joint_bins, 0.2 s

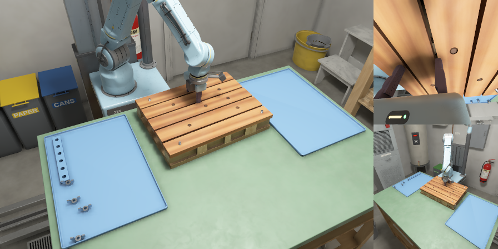R joints -29 22 2 116 -14 48 106, 432 224 91, 0 1 -100, 100 6 0, 67. Torso joints 487. Base. Camera 1234 -187 821, -66 30 -69, 41 91 0

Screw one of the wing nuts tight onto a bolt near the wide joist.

129 127 128 126 127 132 126 239 128 128 128 128
